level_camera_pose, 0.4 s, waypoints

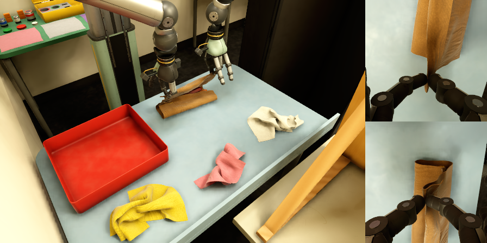R -69 593 753, -4 99 10, -60 -10 80, 0, tips 0 -10 145, 23 78 145, 0 6 147, -23 77 145. L 117 581 879, 2 100 -3, -57 4 82, 0, tips 0 11 145, 23 -84 143, 0 -6 146, -23 -81 144. Base. Camera 714, -1 70 71, 100 2 0
R483648438496599510440490580000t500500500i500500500m500500500r500500500 L529645470502600497443504582000t500500500i500500500m500500500r500500500 B500500500

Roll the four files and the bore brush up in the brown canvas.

R479645444496599510440490580000t500514493m500478488r500501500 L525642476500600499443501582000t500485493i500496497m500522488
